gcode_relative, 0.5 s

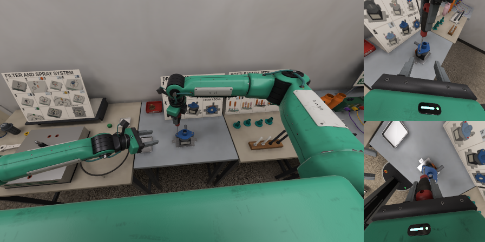R 538 -21 1096, 1 1 -100, 87 -50 1, 33. L 461 103 1070, 38 -78 -50, -89 -45 2, 55. Base. Head -5 53. Camera 130 -5 1622, 60 -6 -80, -9 -100 0

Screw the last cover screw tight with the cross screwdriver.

T1 G91 G1 X-2.2 Y3.4 Z-0.1 A0.2 B0.6 C-59.9 S0.0
